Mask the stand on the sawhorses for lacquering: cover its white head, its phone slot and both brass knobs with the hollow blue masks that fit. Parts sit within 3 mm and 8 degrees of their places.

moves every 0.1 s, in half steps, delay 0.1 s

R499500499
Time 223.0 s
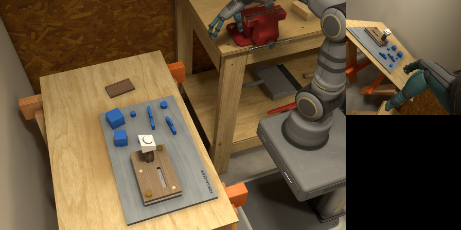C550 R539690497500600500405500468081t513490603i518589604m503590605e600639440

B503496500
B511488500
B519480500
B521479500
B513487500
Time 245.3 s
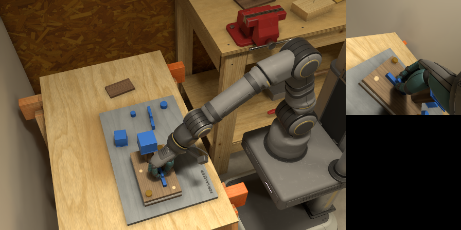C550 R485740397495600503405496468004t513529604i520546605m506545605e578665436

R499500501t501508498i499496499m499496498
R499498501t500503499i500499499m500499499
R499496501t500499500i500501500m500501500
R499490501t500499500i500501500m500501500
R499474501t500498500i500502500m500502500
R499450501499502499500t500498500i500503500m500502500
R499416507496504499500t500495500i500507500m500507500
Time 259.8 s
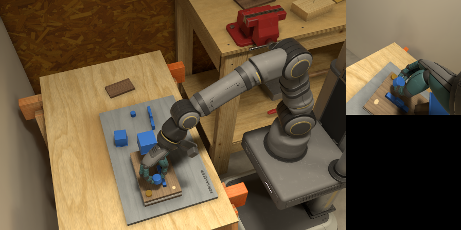C550 R481732387508598483405502469019t512522605i520555605m505554605e573666437

R472532483
R489524494
R496516501
R499510501
hold
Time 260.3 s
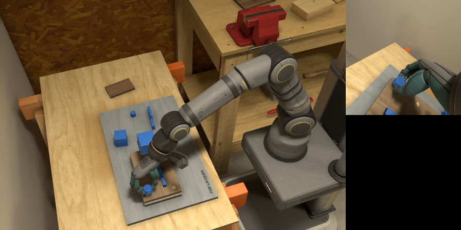C550 R476738383507598482405501469019t512522605i520555605m505554605e564670436

hold
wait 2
R500500503
R500504503499502501500
hold
R500506500
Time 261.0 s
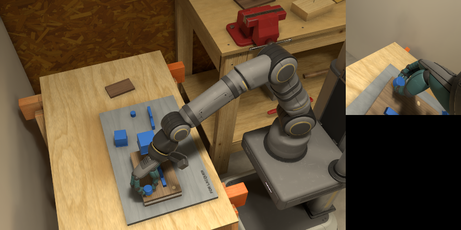C550 R476739383507598482405501470019t512522605i520555605m505554605e564670436

R500504497
R501504496504500501500
R503504494513500504500
R501504493520500506500
R501506493524500507500
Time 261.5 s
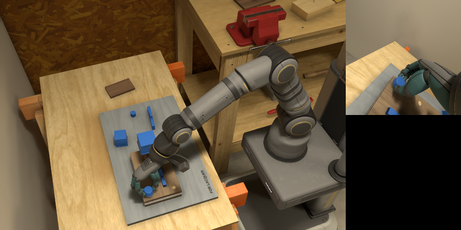C550 R476740383505599485405500470019t512522605i520555605m505554605e564670435

R500508494525500508500
R500512497520500506500
R500514500513500504500
hold
hold
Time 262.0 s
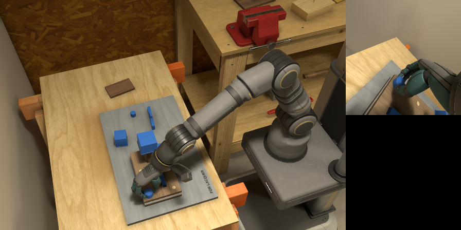C550 R476742382501600499405501470019t512522605i520555605m505554605e564670431

hold
R500502500
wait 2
R499500501t501506499i500497500m500498500
Rt501500500i500499500m500499500
R499496501t500499500i500501500m500501500
R499492501t500498500i500502500m500502500
R501480501t500498500i500503500m500503500
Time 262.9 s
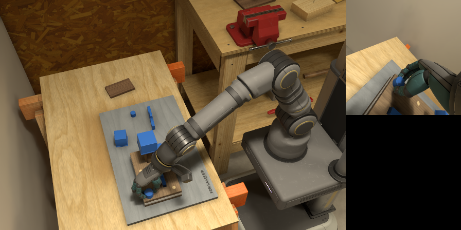C550 R476742382501600499405501470022t512521605i520556606m505555605e564670430

R503464503t500498500i500503500m500503500
R510438510t500493500i500508500m500509500
R518416518t500488500i500512500m500513500
R527400527501500501500i500511500
R530396530
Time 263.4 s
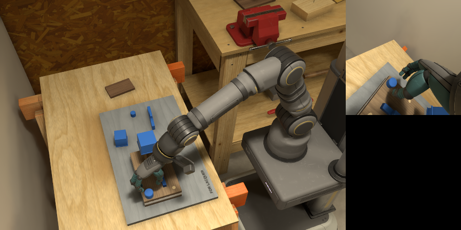C550 R478731384501600499405500470042t512512605i520566606m505566605e568668432

R527412527
R520436520m500501500
R511462511
hold
hold
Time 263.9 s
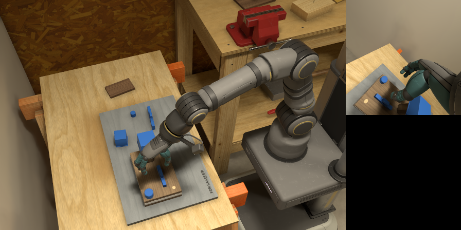C550 R482717388500600500405500470050t512508605i520571606m505570605e576665435

hold
hold
hold
hold
hold
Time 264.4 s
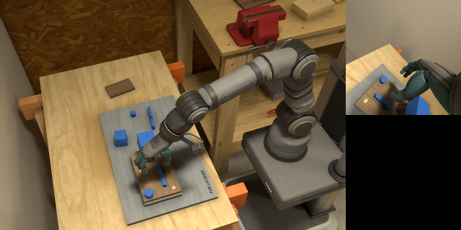C550 R482716388500600500405500470050t512507605i520571606m505570605e576665435

hold
hold
hold
hold
hold
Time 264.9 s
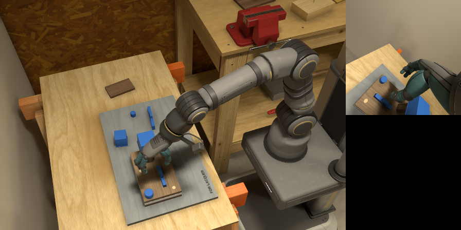C550 R482716388500600500405500470050t512507605i520571606m505570605e576665435

done
